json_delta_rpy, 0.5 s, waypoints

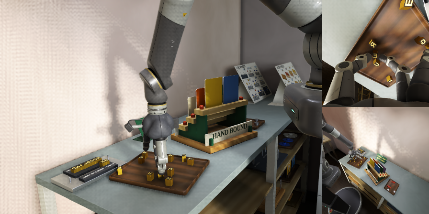R 529 -21 932, 1 -3 -100, 42 -91 3, 20, tips 0 -23 176, 30 125 157, 0 21 178, -30 124 157. Base. Camera 293 763 1297, 27 -94 -21, -96 -26 -5

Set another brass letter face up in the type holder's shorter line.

{"arm": {"position": {"x": 0.4, "y": 0.7, "z": -16.9}, "rotation": {"roll": 0.0, "pitch": -0.1, "yaw": 0.1}, "grip": 0.05, "thumb": {"thumb_x": 0.0, "thumb_y": 5.8, "thumb_z": 0.0}, "index": {"index_x": 0.0, "index_y": -0.1, "index_z": 0.1}, "middle": {"middle_x": 0.0, "middle_y": -9.0, "middle_z": -0.9}, "ring": {"ring_x": 0.0, "ring_y": -0.1, "ring_z": 0.1}}}
